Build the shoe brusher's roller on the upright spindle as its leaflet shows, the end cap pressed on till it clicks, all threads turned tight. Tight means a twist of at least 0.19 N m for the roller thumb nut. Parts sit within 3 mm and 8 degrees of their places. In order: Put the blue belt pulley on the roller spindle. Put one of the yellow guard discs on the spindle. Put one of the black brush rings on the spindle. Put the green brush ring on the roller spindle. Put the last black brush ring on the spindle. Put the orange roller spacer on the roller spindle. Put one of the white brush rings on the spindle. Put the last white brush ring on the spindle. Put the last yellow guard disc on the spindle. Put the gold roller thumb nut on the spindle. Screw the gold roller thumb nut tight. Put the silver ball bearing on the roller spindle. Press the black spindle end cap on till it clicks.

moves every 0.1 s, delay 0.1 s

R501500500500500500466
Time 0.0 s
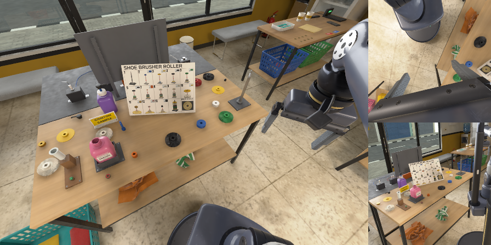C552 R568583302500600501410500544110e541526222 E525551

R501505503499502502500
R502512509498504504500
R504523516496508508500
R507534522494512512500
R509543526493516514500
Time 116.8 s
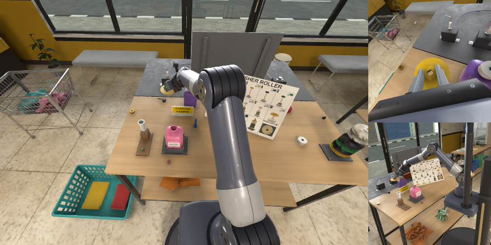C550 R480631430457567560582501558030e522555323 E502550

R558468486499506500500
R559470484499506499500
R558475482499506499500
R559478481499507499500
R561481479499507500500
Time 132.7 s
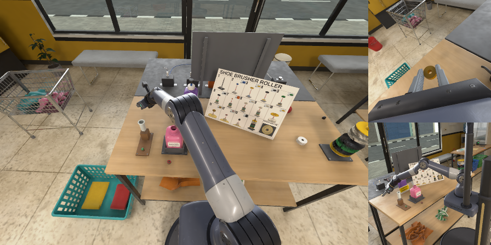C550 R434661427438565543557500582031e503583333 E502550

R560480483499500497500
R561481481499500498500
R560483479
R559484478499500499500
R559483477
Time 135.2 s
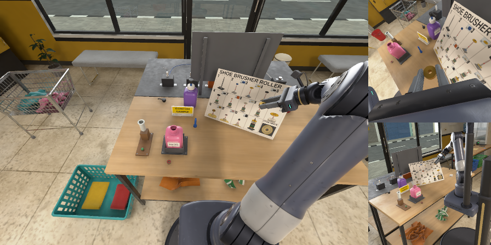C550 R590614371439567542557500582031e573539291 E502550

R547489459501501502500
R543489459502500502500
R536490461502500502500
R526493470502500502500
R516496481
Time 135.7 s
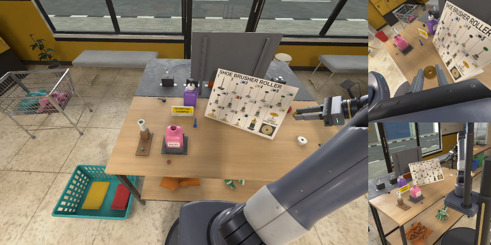C550 R613608349437563545558500581031e583540283 E502550

R507498491501500500500
R502499497
R500499500500500500500
hold
hold
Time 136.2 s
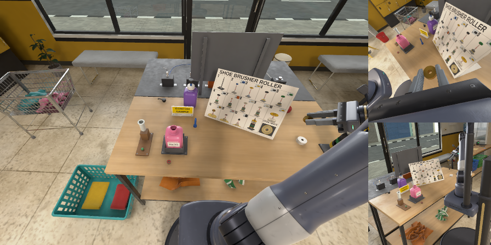C550 R618607344436562546558500581031e585541281 E502550

hold
hold
R498500500
R497500500
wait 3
B500498500
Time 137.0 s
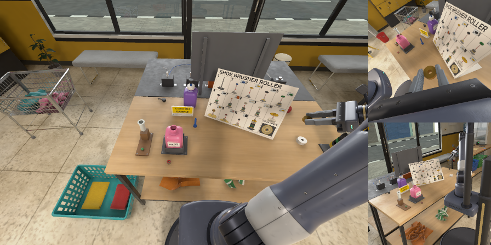C550 R617607344436562546558500581031e585541281 E502550

B500492500
B500482500
B500472500
B499462500
B499454500
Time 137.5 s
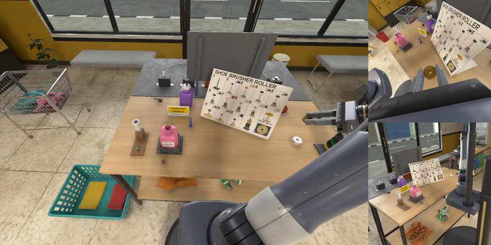C550 R617607344436562546558500581031e583541281 E502550

B500447499
B500441499
B499436500
B499433500
B499433499
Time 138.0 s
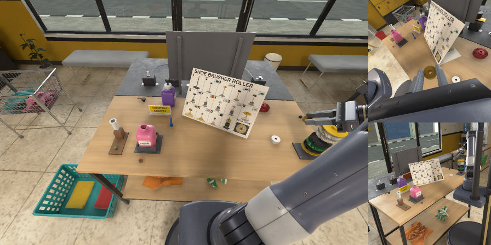C550 R617607344436562546558500581031e581541281 E502550

B499431499
B499432500
B500435500
B500441499
B500446499
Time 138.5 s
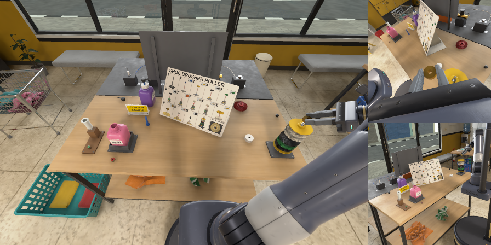C550 R617607344436562546558500581031e581541281 E502550

B499453500
B499461500
B500470500
B500480500
B500491500
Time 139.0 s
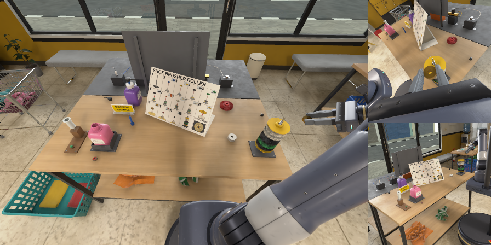C550 R617608344436562546558500581031e583541281 E502550

hold
hold
hold
hold
hold
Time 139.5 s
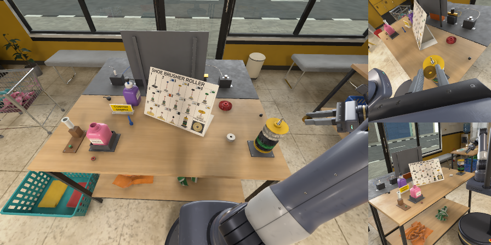C550 R617607344436562546558500581031e585541281 E502550

hold
R492502505
R484505512
R477508519
R474509521
R476509519
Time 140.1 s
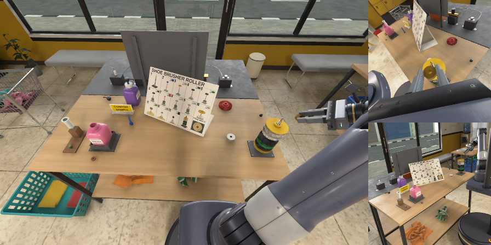C550 R612610349436562546558500581031e582540283 E502550

R482506514
R490505508
R496505502
R500505499
R500504499
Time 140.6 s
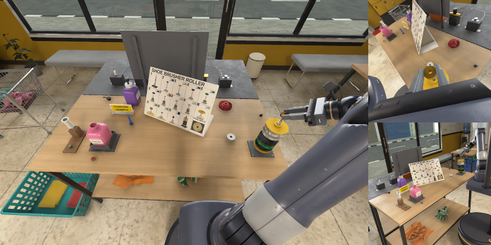C550 R604614356436562546558500581031e579540286 E502550

R500504499
R499504499
R500507499
R500510500
R500512500
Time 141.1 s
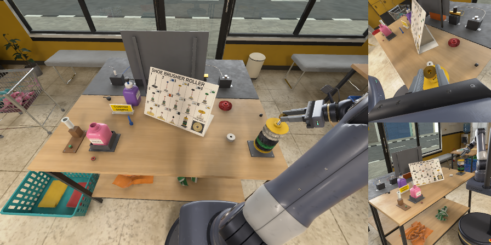C550 R604617356436562546558500581031e580540286 E502550

R499511499
R499511499
R500510499
R500507500
hold
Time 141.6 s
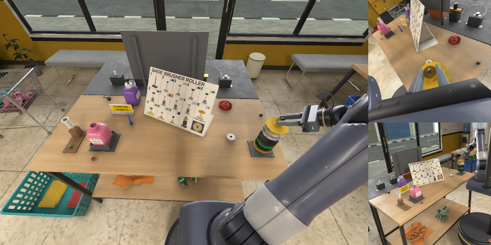C550 R604623356436562546558500581031e583542288 E502550

hold
R500501499500500500517
hold
hold
hold
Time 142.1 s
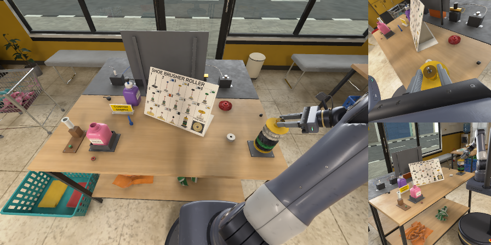C550 R604624356436562546558500581043e583543288 E502550

R499499500498497498500
R499499499496491494500
R499499499495484491500
R499499499494478487500
R499500498494473483500
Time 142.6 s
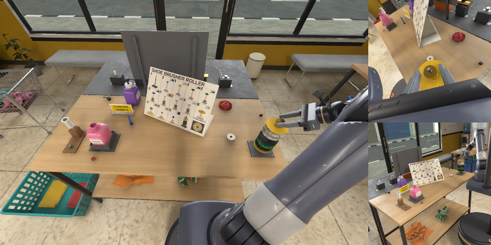C550 R604624356436569534547500588048e582543291 E502550

R499500498495469481500
R500500498497467479500
R501501498500466477500
R501501498503465477500
R501502498505466478500
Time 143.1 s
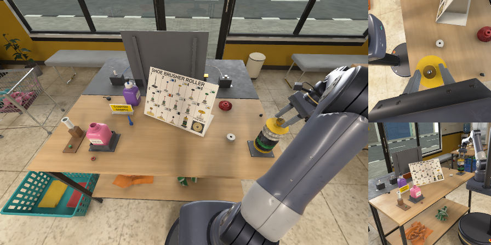C550 R604624355458591497491499600048e575543298 E502550

R502502499507468480500
R502501500509471483500
R501501500509476487500
R501501500508481490500
R501500500505488493500
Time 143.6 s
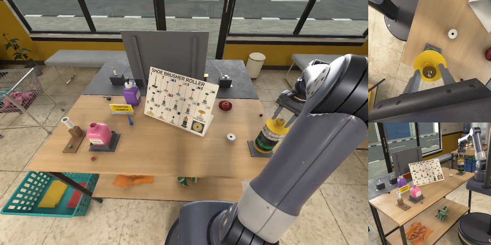C550 R605625355495600496439500579048e564536293 E502550

R500500499502495497500
hold
hold
R500499500
R500499500500500500473
hold
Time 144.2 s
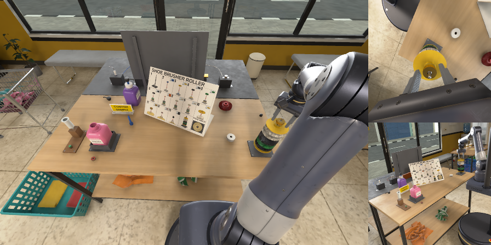C550 R605625355501600500430501572048e561534290 E502550

hold
hold
hold
hold
R500500499501504500500
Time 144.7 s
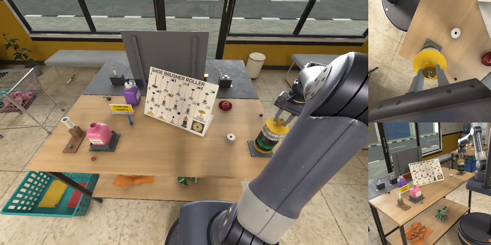C550 R605625355501600500430501572031e561534290 E502550

R500500499501512500500
R500501499500524500500
R500501499500537500500
R500501499500546500500
R500501499500548500500
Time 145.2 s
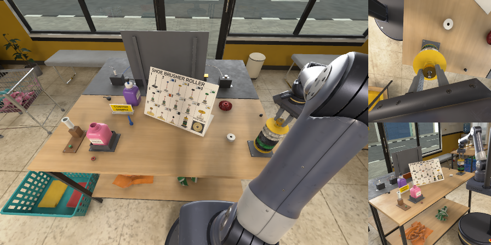C550 R605625355501600500467500594031e561534290 E502550

R499501499500549500500
R499500499500550500500
R499500499500549500500
R500500499500549500500
R500500499500548500500
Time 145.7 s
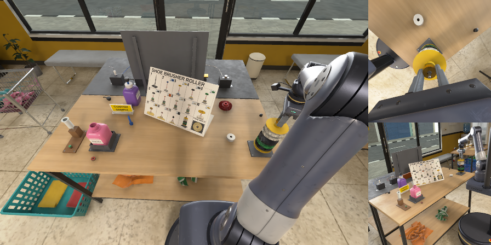C550 R605626355501600500555500584031e561534291 E502550

R500500499500548500500
R499500499500548500500
R499500499500548500500
R499500499500549500500
R499500499500548500500
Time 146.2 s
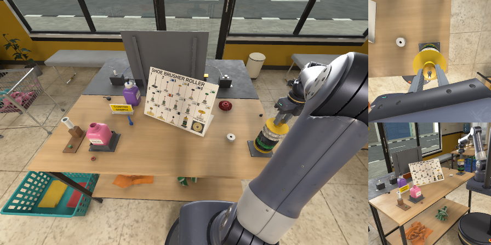C550 R605626355500600500600500509031e562534291 E502550

R499500499500538500500
R500500499500519500500
hold
hold
R499500499500499500510
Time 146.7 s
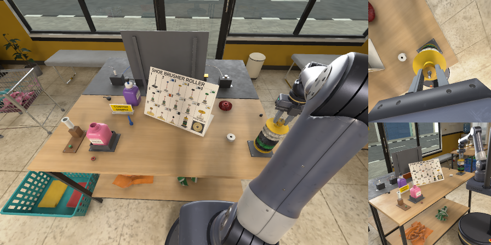C550 R605626355500600500594500465031e562534291 E502550

R499500499500499500508
hold
hold
R500499500500497500500
R500499500500477500500
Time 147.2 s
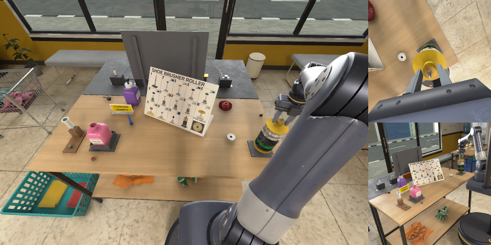C550 R605626355500600500594500467039e562534291 E502550

R500500500500456500500
R500500499501446500500
R500500499501446500500
R500499499500446500500
R500499500500445500500
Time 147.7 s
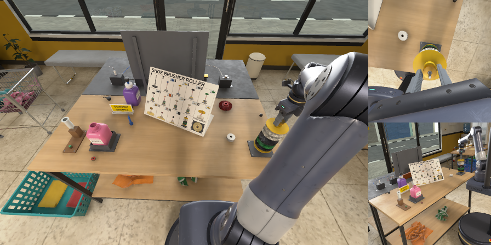C550 R605626355500600500588500548039e561534291 E502550

R500499500500444500500
R500500499500444500500
R500500499500446500500
R500500499500444500500
R500499499500444500500
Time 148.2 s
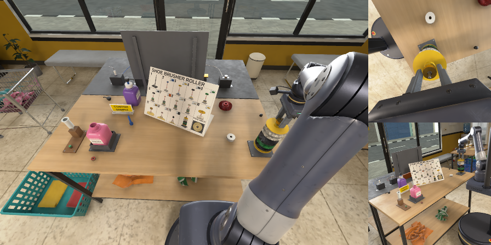C550 R605626355501600500503500600039e561534291 E502550

R500499499500445500500
R500500500500445500500
R500500500500445500500
R500499500500445500500
R500499499500444500500
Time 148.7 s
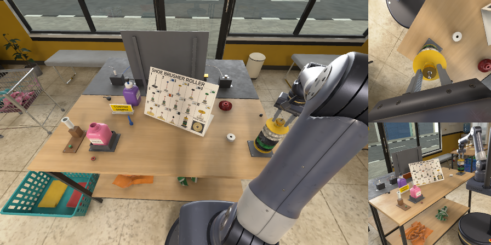C550 R605626355501600501416500554039e561534290 E502550

R500500499500444500500
R500500499500445500500
R500500499500446500500
R500499500500445500500
R499499500500445500500
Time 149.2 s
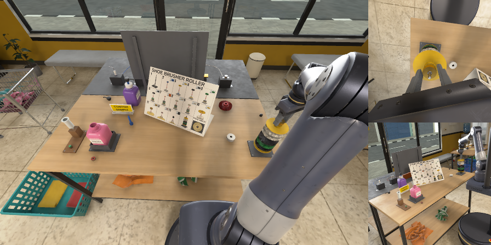C550 R605626355500600501411501455039e561534290 E502550

R499500499500445500500
R500500499500445500500
R500499499500444500500
R500499499500445500500
R500500499501444500500
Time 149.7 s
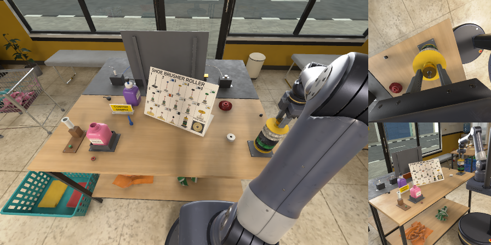C550 R605626355500600500494500400039e562534290 E502550

R500500500501445500500
R500499499500449500500
R500499499500468500500
hold
hold
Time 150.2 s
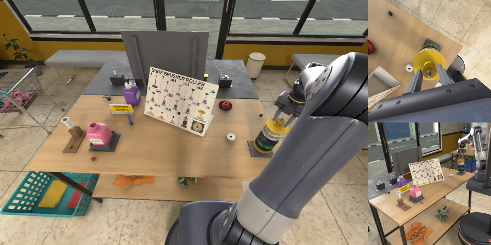C550 R605626355499600500567501426039e562534291 E502550

R500500500500500500482
hold
hold
hold
R500500499500504500500
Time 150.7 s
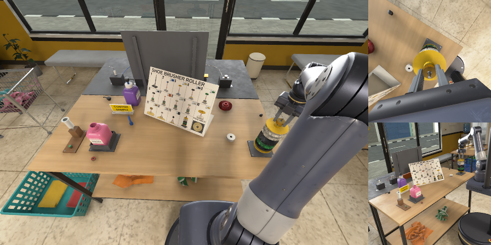C550 R605626355499600500568501426031e562534291 E502550

R500500499500523500500
R500500499500544500500
R500500499500554500500
R500500499500555500500
R500500499500555500500
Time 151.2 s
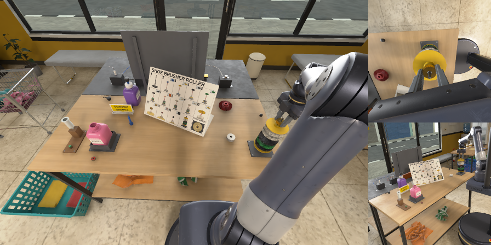C550 R605626355499600501509501400031e562534290 E502550

R500500499500554500500
R500500499500556500500
R500500499500556500500
R500500499500555500500
R500500499500556500500
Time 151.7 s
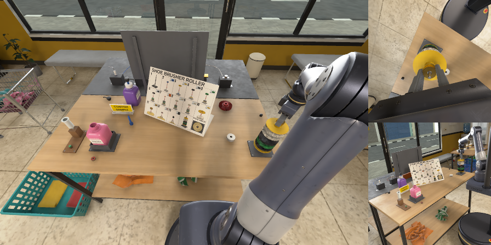C550 R605626355500600502420501441031e561534290 E502550

R500500499500556500500
R500500499500556500500
R500500499500555500500
R500500499500555500500
R500500499500555500500
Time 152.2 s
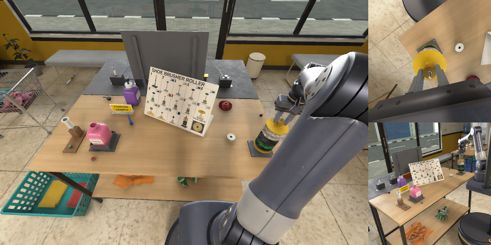C550 R605626355501600501408501539031e561534290 E502550

R500500499500556500500
R500500499500556500500
R500500499500556500500
R500500499500555500500
R499500499500555500500
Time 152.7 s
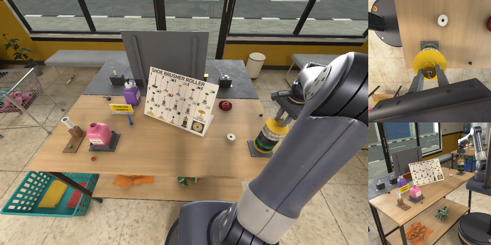C550 R605626355501600500487500599031e561534291 E502550

R499500499500555500500
R499500499500555500500
R499500499500555500500
R499500499500555500500
R499500499500555500500
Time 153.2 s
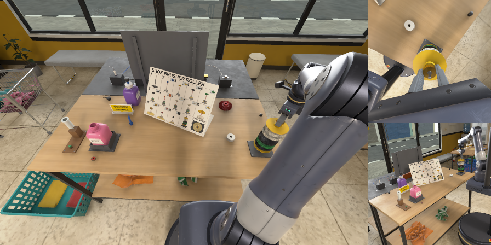C550 R605626355500600499579500562031e561534291 E502550

R499500499500555500500
R499500499500555500500
R499500499500551500500
R500500499500533500500
R500500499500512500500
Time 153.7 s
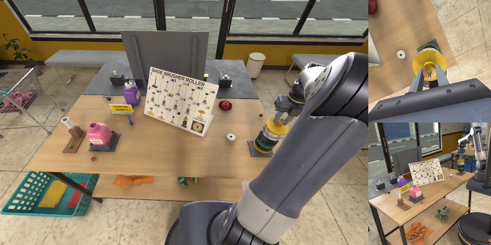C550 R605626355500600500595500470031e562534291 E502550

hold
hold
R499500499500499500510
R499500499500499500508
R500499500
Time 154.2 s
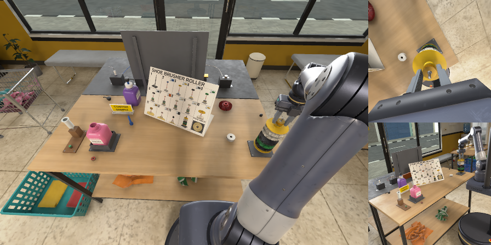C550 R605626355499600500594500466041e562534291 E502550

hold
R500499500500497500500
R500499499500477500500
R500500499500456500500
R500500499501447500500
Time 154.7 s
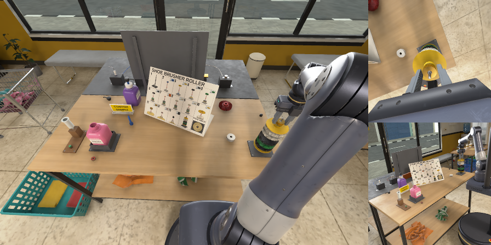C550 R605626355500600499599500489039e562534291 E502550

R500500500501446500500
R500499500500444500500
R500499499500445500500
R500500499500445500500
R500500499500445500500
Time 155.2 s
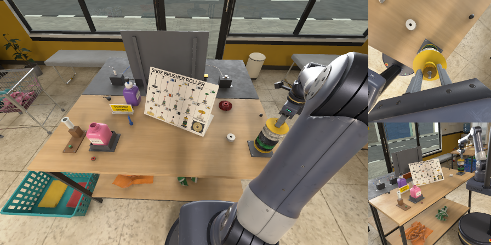C550 R605626355500600500561500579039e562534291 E502550

R500500500500444500500
R500499500500444500500
R500499499500445500500
R500499499500445500500
R500500499500446500500
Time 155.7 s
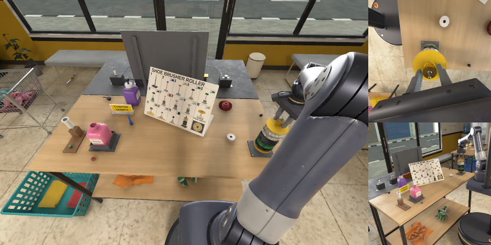C550 R605626355501600500463500593039e561534291 E502550

R500500500500444500500
R500499500500445500500
R499499499500446500500
R499500499500444500500
R500500500500444500500
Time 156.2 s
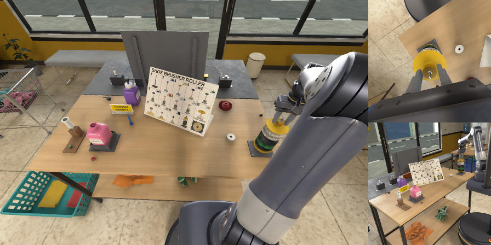C550 R605626355501600501401501516039e561534290 E502550

R500500500500444500500
R500499499500445500500
R500499499500446500500
R500499499500445500500
R500500499500444500500
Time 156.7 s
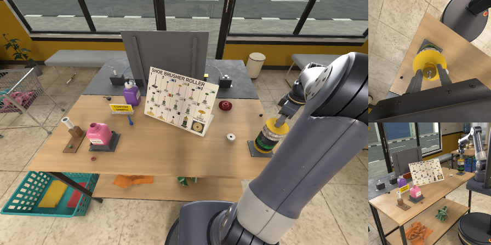C550 R605626355500600501436501423039e562534290 E502550

R500500499500445500500
R500500500500446500500
R500499500500444500500
R499499499500445500500
R499500499501448500500
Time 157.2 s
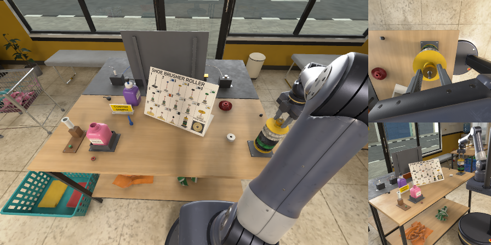C550 R605626355500600500533500406039e562534291 E502550

R500500499501467500500
R500499499500489500500
hold
R500500500500500500482
hold
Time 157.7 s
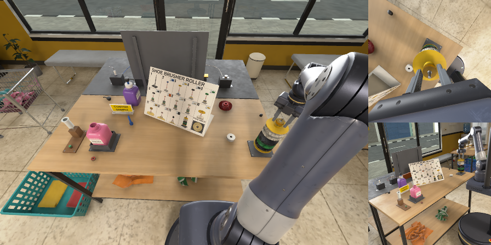C550 R605626355500600500567500426039e562534291 E502550

hold
hold
R500499499500504500500
R500499499500523500500
R500500500500544500500
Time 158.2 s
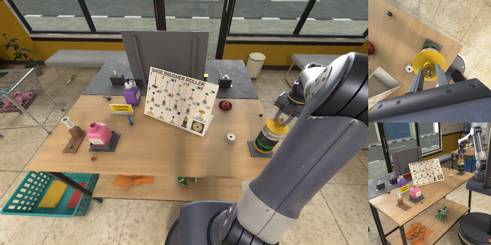C550 R605626355500600500563500422031e562534291 E502550

R500500500500554500500
R500500500500555500500
R500500499500555500500
R500500499500556500500
R500500499500555500500
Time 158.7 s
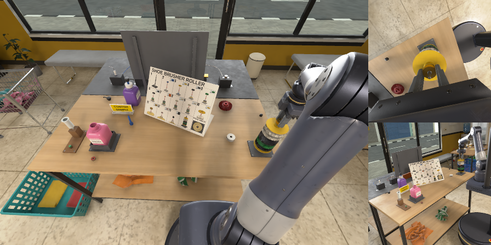C550 R605626355500600501468501405031e562534290 E502550

R500500499500554500500
R500500499500555500500
R500500499500555500500
R500500499500555500500
R500500499500555500500
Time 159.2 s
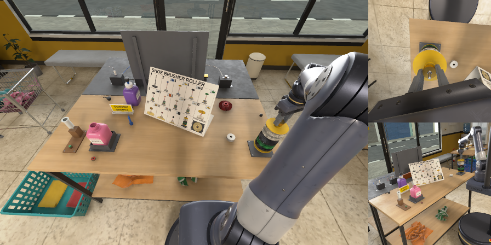C550 R605626355501600501402501478031e561534290 E502550

R500500499500556500500
R500500499500556500500
R500500499500555500500
R500500499500556500500
R500500499500555500500
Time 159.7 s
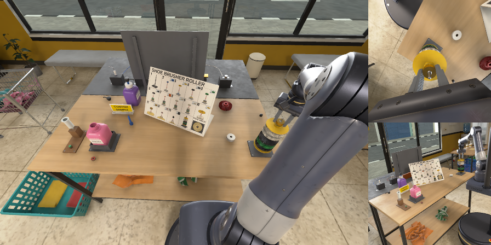C550 R605626355501600501432500573031e561534290 E502550

R499500499500555500500
R499500499500556500500
R499500499500556500500
R499500499500556500500
R499500499500556500500
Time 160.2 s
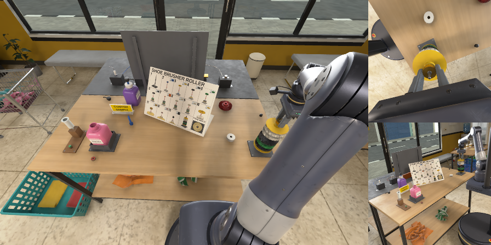C550 R605626355501600500528500596031e561534291 E502550

R499500499500555500500
R499500499500555500500
R499500499500555500500
R499500499500556500500
R499500499500555500500
